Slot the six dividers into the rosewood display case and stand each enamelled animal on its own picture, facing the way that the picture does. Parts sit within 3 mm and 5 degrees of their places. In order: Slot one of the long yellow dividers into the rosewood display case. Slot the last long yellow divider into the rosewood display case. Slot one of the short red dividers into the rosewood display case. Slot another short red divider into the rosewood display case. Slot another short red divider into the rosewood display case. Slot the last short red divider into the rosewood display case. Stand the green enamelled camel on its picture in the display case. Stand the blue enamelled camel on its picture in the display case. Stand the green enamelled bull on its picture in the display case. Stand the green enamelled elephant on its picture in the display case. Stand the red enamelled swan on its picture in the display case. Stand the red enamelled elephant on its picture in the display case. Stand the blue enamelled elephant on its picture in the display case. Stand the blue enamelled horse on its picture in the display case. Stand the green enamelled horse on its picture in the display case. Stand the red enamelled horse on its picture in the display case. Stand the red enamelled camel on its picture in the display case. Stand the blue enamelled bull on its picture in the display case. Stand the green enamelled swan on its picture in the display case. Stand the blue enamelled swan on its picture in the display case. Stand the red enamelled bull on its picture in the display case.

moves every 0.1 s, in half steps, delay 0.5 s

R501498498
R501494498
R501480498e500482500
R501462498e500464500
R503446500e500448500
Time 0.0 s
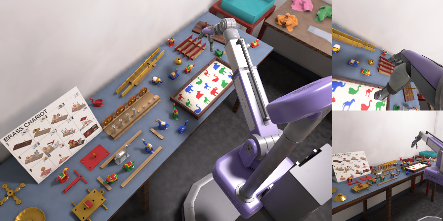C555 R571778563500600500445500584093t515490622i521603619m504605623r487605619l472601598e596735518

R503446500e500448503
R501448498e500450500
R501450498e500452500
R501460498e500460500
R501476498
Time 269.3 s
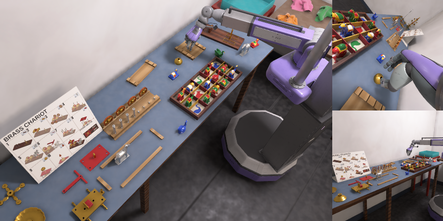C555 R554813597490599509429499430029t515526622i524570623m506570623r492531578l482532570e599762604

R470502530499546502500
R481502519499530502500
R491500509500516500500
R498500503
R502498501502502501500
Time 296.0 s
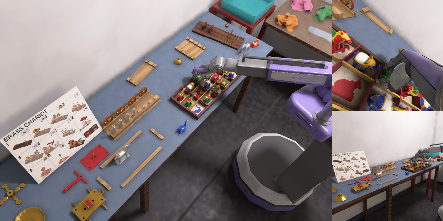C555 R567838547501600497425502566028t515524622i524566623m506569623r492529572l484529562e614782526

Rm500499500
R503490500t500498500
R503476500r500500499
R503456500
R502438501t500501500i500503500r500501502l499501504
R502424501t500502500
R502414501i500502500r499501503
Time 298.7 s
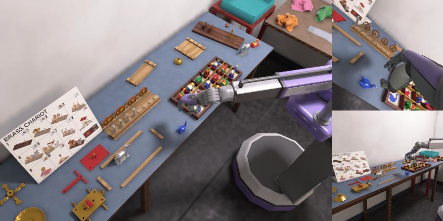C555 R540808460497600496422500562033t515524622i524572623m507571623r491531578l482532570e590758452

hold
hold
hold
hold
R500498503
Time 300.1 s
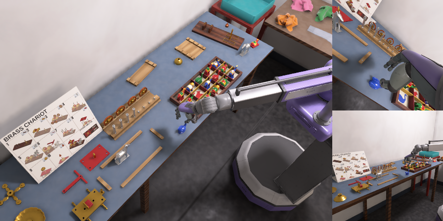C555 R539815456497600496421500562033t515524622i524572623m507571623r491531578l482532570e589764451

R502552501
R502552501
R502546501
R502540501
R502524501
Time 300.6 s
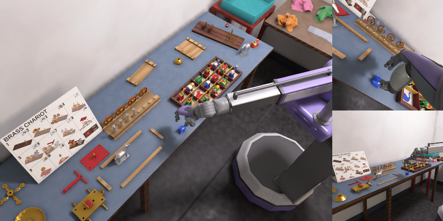C555 R539826457497600496424500565039t515520622i524575623m507575623r491531578l482532570e589774451

R502510501
hold
hold
hold
R503502500t500504500i500493500m500497500
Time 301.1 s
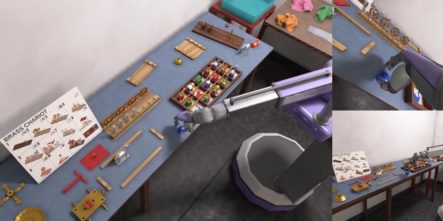C555 R539838457497600496424500565039t515520622i524575623m507575623r491531578l482532570e589783451

R504506498499498502500t500506500i500492500m500495500
Ri500491500m500495500
Rt500504500i500492499m500495500
Rt500499500i500496499m500495500
Ri499498500m500498500
Rt501509498i499495499m500498499r500500498l501500500
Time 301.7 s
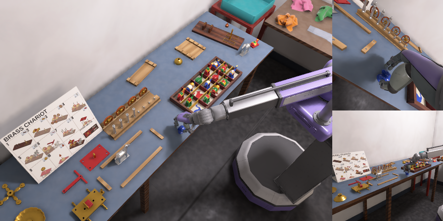C555 R539839457497600496424500565037t515521622i524573623m507574623r491531578l482532570e589784450

Rt502519495i498492499m499495498r500499496l501499497
Rt503524492i498489497m499491496l501499496
Ri498488497r500499496l502499496
Rt502521493i498487497m500489496r500499496l502500496
Rr500499496l501500496
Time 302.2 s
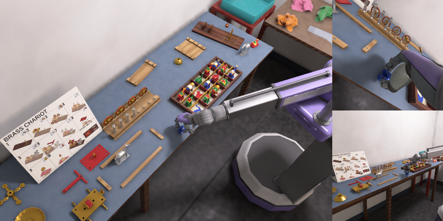C555 R539840457496600496423500564028t515523622i524565623m507568623r491531578l482532570e589785451

Rr500499496l501499496
Ri499488497l501499501
Ri499491498l501499501
Rl501499502
hold
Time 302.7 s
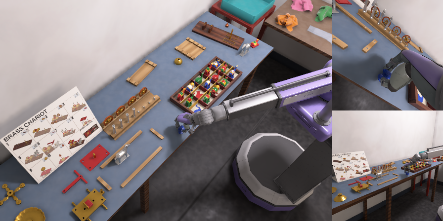C555 R539840457496600496423500564024t515527622i524565623m506568622r492530574l483531565e589785451

Rt503521493
hold
hold
hold
hold
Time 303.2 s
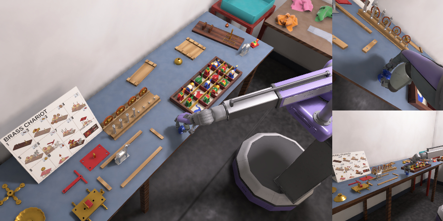C555 R539840457496600496423500564024t514526622i524564623m506567622r492529572l484529563e589785451

hold
R502484501
R502466501
R502446501
R502432501
R502418501
R504408505
R515396521
R528390543500502497500
R549410575498504499500
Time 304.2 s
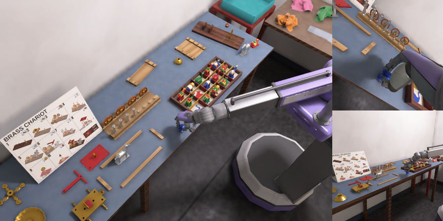C555 R539833457496600496423500564024t514526622i524564623m506567622r492529572l484529563e589777451

R565440602498504499500
R576468617498504499500
R574488616498504499500
R562510595500504497500
R545528570500504497500
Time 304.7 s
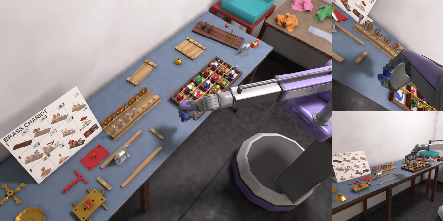C555 R543808462497600495424501565024t514526622i524564623m506567622r492529572l484529562e594756458

R525540538
R511546515
R503546502
R502542501
R502526501
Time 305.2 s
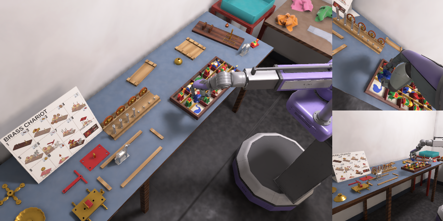C555 R560804489498600494426502567024t514526622i524564623m506567622r492529572l484529563e610755479

R502512501
R503502500
hold
hold
R500498500
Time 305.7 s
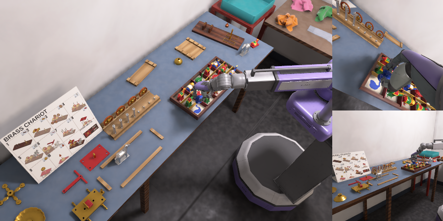C555 R562816492498600494427503568024t514526622i524564623m506567622r492529572l484529563e611764481

hold
R502498501
R502500501
R502510501
R502524501
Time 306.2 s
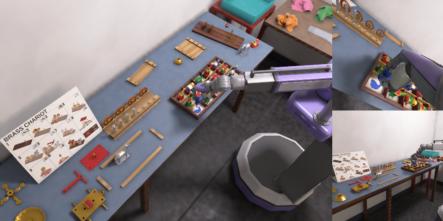C555 R562817492498600494427503568024t514526622i524564623m506567622r492529572l484529563e611764481

R502548501500500503500
R502566501
R503572500
R503564500
R503552500
R502534501
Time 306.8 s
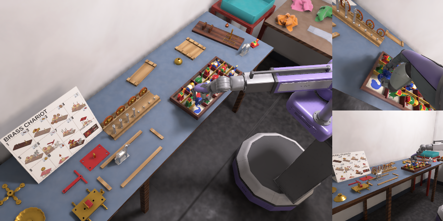C555 R561820492498600494427503568024t514526622i524564623m506567622r492529572l484529563e611769481

R502518501
R502508501
hold
hold
hold
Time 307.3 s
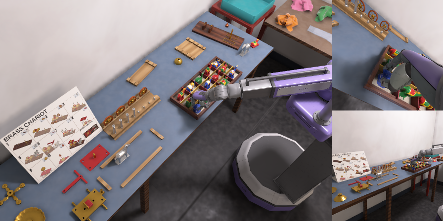C555 R562837492497600494426502568024t514526622i524564623m506567622r492529572l484529563e611781480

Rt501511497i499495499m500495498r500500499l500500501
Rt499500500i500501500m499500500r500500499l501500500
Rt500499500m500501500r499500500l501500500
Ri500501500m500501500r499500500l501500500
R503498500i500501500m500502500r500500499
Rt500500499i500501500r500500499
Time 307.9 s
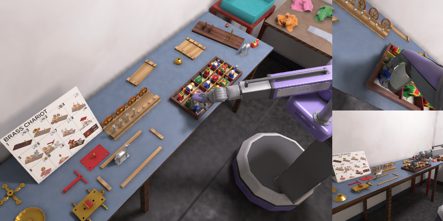C555 R562838492497600494427502568024t514526622i524564623m506567622r492529572l484529563e611782480

R503498500t500498499i500503500m500505500
Rt500497500
Rt500498500m501505500
Rt501500500m501505501
Rt500501500
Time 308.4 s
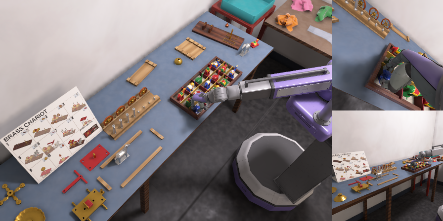C555 R562838491497600494427502568028t514524622i524566623m506569622r492529572l484529562e611782480

hold
R502490501
R502476501
R502456501m500504501
R502438501t500501500i500502500m499499500r500501502l500500502
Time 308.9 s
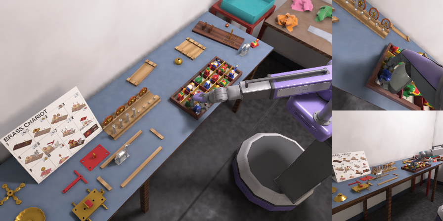C555 R562838491497600494427502568033t514521622i524568623m507571622r492529572l484529562e611782480

R502424501t501501500i500504500m499497500r500501503l499502506
R502416501i500503500m500496500r500501503
R507410515r500501503
R518404543t500501500
R533422576500502500500r500501501l500501502
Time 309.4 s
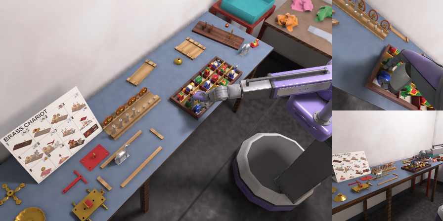C555 R562832491497600494427502568034t514522622i524568623m507575623r492529572l484529562e612776480

R549456610501504498500
R559488630501504498500r500500501
R564498636503504500500l500501502
R569500632503504500500
R571500631503506500500
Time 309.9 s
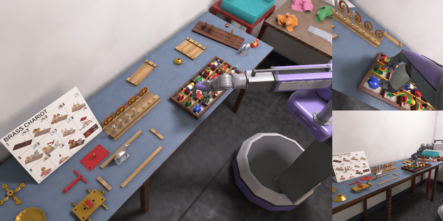C555 R564811497497600494427502568033t515523622i524572623m507571623r492531577l483531568e615758487

R573500627l500501501
R576498627503504500500
R581498626503506500500
R582498624
R584498623501504498500
